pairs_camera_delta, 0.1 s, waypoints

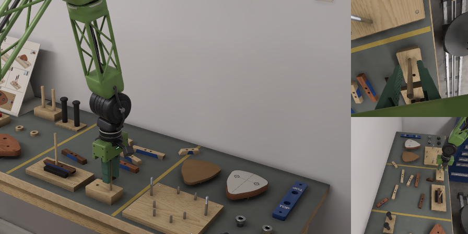R -191 185 1567, -4 91 41, -51 33 -79, 32. Base. Camera 883, 4 -91 -41

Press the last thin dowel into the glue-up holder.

position x=-2 y=+8 z=+4 rotation rx=-0.3 ry=-0.1 rz=+0.1 | base forward=+0 left=+0 turn_left=+0.0
